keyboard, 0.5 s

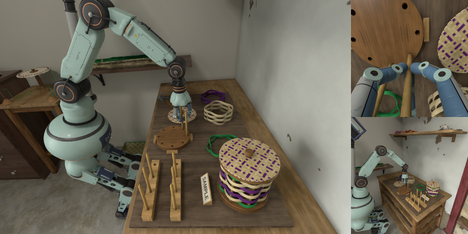R -10 483 693, 0 100 1, 61 -1 79, 5, tips 0 -11 146, 9 5 146, -9 5 146. Base. Camera 591, -5 56 82, 100 9 0

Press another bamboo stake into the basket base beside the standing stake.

> f13 x5
